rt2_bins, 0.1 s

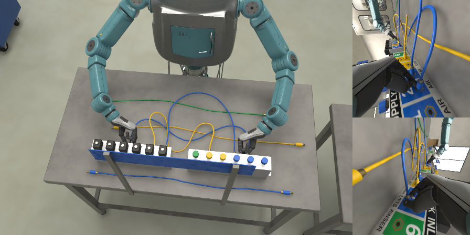R 611 -232 51, 75 9 -66, -12 99 0, 1, tips 20 37 123, 16 61 125, 7 45 62. L 612 279 58, 78 -2 -62, 1 100 -2, 0, tips 9 -52 118, 19 -42 121, 6 -45 63. Base. Camera 1146 112 1427, -45 -10 -89, -13 99 -4

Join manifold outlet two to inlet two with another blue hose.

0 128 128 128 128 128 128 255 128 128 128 128 128 128 128 128 128 128 128 128 128 128 128 255 127 131 131 127 125 131 128 128 128 128 128 128
